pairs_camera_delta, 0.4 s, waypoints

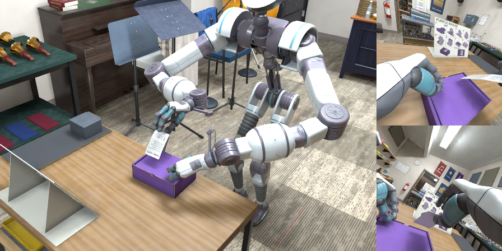R -109 18 1559, -55 82 -16, -42 -45 -79, 26, tips 21 34 153, 30 80 154, 6 80 154. L -61 185 1500, -51 29 81, 73 -34 59, 0, tips 22 -52 152, 30 -67 154, 6 -64 154. Base. Camera 1841, 2 -85 -52

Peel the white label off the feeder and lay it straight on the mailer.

R: position x=+17 y=+45 z=-31 rotation rx=+0.0 ry=+1.0 rz=+0.7 grip=-1 thumb thumb_x=+0 thumb_y=+0 thumb_z=+1 index index_x=+0 index_y=+1 index_z=+0 middle middle_x=+0 middle_y=+0 middle_z=+0 | L: position x=+0 y=+7 z=+4 rotation rx=+0.0 ry=+0.1 rz=-0.1 grip=+1 thumb thumb_x=+1 thumb_y=-2 thumb_z=-1 index index_x=-1 index_y=+2 index_z=+0 middle middle_x=-1 middle_y=+0 middle_z=+0 | base forward=+0 left=+0 turn_left=+0.0
